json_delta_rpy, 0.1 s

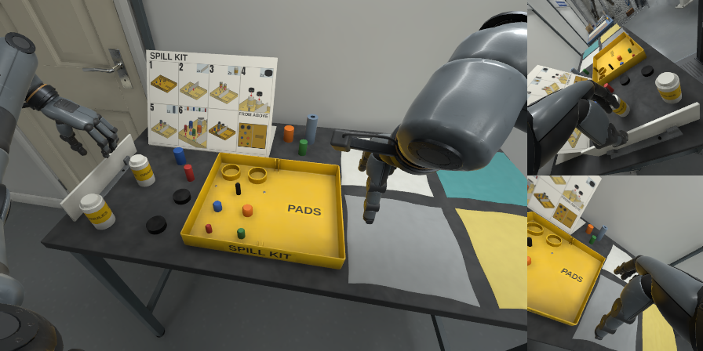R 465 -60 214, 0 0 -100, 100 0 0, 96, tips 17 -13 122, 29 106 124, 6 107 125, -18 107 121. L 491 592 126, 0 -1 -100, -28 96 -1, 47, tips 17 -15 124, 26 -78 124, 6 -79 124, -15 -79 121. Base. Head 17 43. Camera 129 25 523, 69 22 -69, 30 -95 0

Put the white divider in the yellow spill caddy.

{"left": {"position": {"x": 2.4, "y": 2.0, "z": -6.9}, "rotation": {"roll": -0.1, "pitch": 0.0, "yaw": -2.7}}}
